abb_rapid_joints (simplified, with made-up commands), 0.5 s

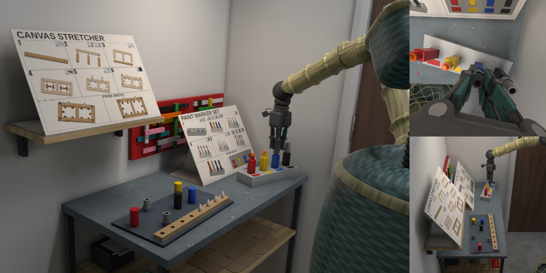R joints 149 28 -7 85 -23 -60 -5, 761 -557 946, 0 1 -100, -8 -100 -1, 16. Torso joints 467. Base. Camera -167 715 1368, 71 -65 -25, -66 -75 5
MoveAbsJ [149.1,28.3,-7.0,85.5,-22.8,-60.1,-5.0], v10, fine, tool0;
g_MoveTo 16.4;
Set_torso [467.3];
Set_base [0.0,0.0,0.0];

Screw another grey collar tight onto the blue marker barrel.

MoveAbsJ [146.4,17.6,-18.5,85.3,-4.8,-57.9,42.7], v100, fine, tool0;
g_MoveTo 0.0;
Set_base [0.1,0.0,0.0];
